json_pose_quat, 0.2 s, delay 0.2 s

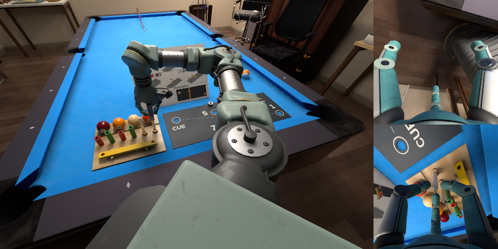R 423 -392 125, 0 0 -100, 21 98 1, 25, tips 0 -21 147, 18 10 146, -18 10 146. L 396 239 225, 0 0 -100, 0 -100 0, 142, tips 0 82 147, 71 -41 147, -71 -41 147. Base. Head -60 47. Camera 64 -70 555, 34 -59 -73, -87 -50 0
{"right": {"position": [0.423, -0.392, 0.125], "rotation": [0.001, 0.107, 0.994, 0.003], "gripper": 0.025, "thumb": [0.000, -0.021, 0.147], "index": [0.018, 0.010, 0.146], "middle": [-0.018, 0.010, 0.146]}, "left": {"position": [0.396, 0.239, 0.225], "rotation": [0.001, -1.000, 0.000, 0.001], "gripper": 0.142, "thumb": [0.000, 0.082, 0.147], "index": [0.071, -0.041, 0.147], "middle": [-0.071, -0.041, 0.147]}, "base": [0.000, 0.000, 0.000], "head": [-1.050, 0.820]}

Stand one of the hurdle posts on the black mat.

{"right": {"position": [0.423, -0.392, 0.071], "rotation": [0.001, 0.106, 0.994, 0.003]}}
